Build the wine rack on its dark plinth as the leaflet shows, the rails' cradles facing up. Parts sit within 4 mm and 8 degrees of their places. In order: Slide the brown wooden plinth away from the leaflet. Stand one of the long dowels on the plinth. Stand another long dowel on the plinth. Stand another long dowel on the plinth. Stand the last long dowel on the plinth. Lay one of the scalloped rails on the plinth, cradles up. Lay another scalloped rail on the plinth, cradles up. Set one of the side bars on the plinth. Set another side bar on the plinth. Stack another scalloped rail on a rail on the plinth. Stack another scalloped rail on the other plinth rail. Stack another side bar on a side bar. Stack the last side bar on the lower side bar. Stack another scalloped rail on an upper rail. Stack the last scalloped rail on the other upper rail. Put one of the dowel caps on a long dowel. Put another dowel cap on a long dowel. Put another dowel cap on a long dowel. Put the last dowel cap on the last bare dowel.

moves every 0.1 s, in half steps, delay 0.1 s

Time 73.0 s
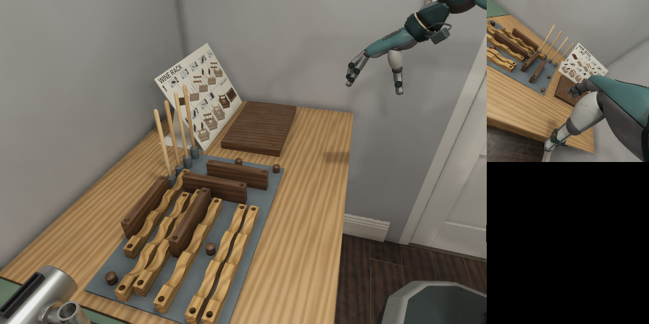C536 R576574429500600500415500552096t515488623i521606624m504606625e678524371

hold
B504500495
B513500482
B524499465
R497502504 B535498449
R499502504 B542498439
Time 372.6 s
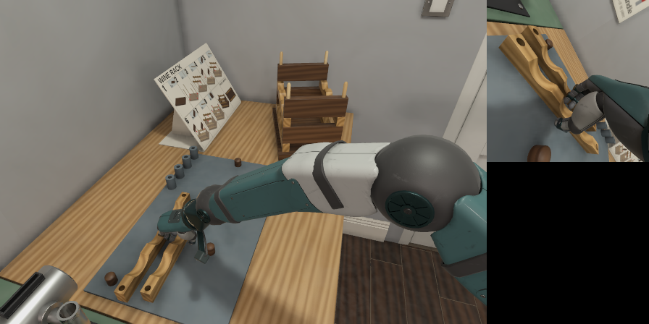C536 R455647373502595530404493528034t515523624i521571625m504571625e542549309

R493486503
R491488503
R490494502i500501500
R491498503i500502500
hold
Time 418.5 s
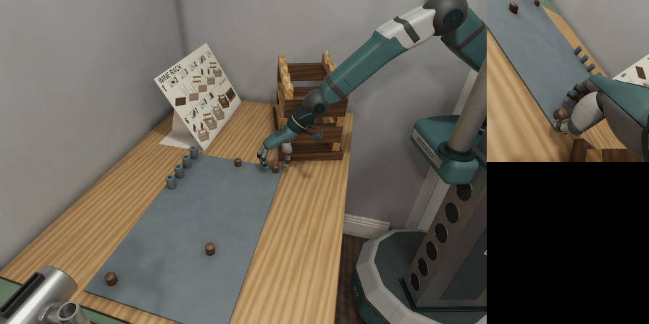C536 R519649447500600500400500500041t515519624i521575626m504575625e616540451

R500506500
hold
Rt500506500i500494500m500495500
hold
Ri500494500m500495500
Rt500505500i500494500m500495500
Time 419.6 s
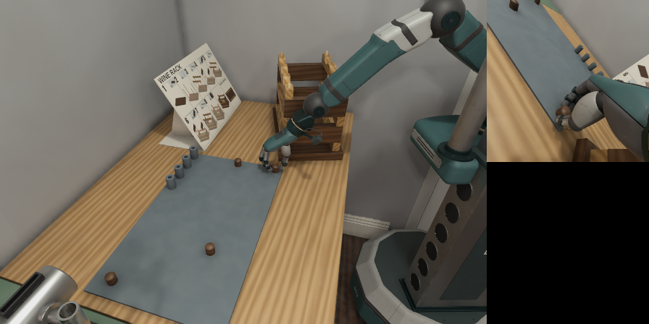C536 R519650447500600500400500500020t515528625i521562626m504564625e616541451

Rt500502499i500497499m500499500
Rt501508498i500494498
Rt501514497i500491498m500499499
Rm500498499
Rt501511497m501497498
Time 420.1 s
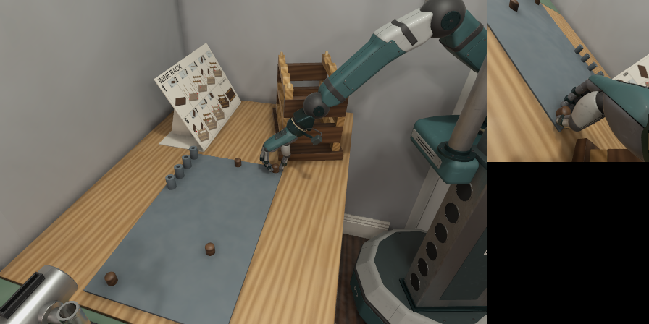C536 R519650447500600500400500500017t515530625i522560626m504562625e616540451

hold
Rt502511497i499491497
hold
R500496500t502512497
R500472500
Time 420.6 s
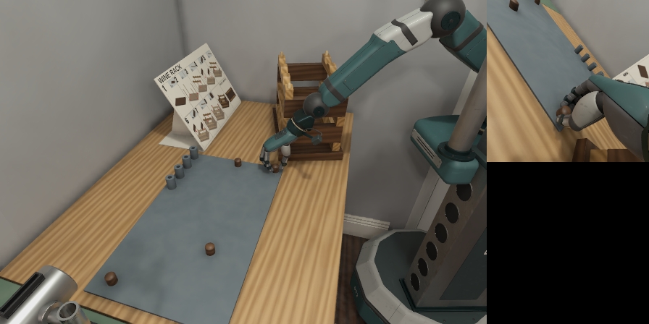C536 R519650447500600500400500500016t515530624i522560626m505561625e616540451

R502446500t502513497
R510432500i499490497m500496499
R518428501
R534420501t502513496
R552412502t502514496
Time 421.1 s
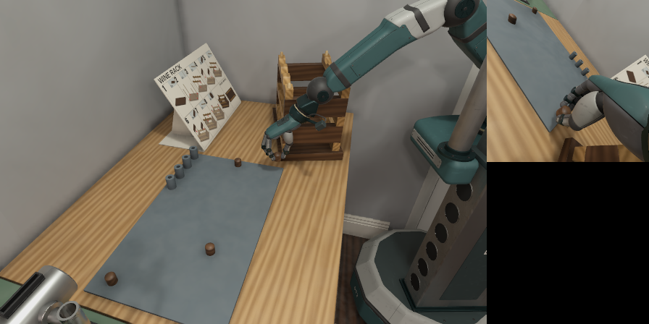C536 R521636447500600500400500500016t515530625i522560626m504561625e623533451

R562408501t502515496i498489496
R562408501
R562410501
R562410501
R561410509500502498500
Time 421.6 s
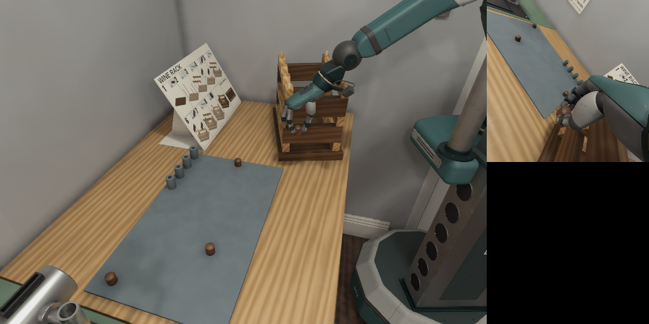C536 R538609447499600500400499500016t515530625i521560626m504561625e649516451

R557412523500506498500
R548420544498510498500
R536428566500516498500
R521448588500518498500
R508466604500522498500
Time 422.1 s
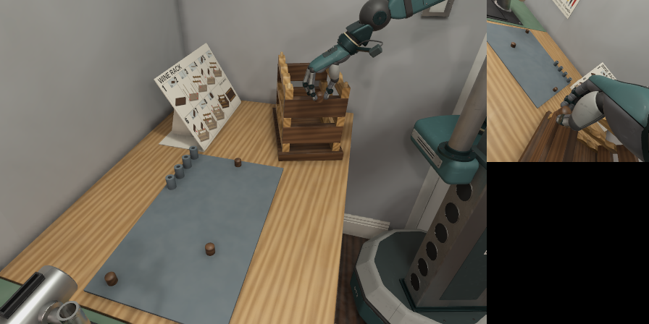C536 R551589456499600500400499507016t515530625i521560626m504561625e664511452

R503478612500524498500
R505486616500524500500
R509488617502524500500
R513488617502522500500
R519490616502522500500
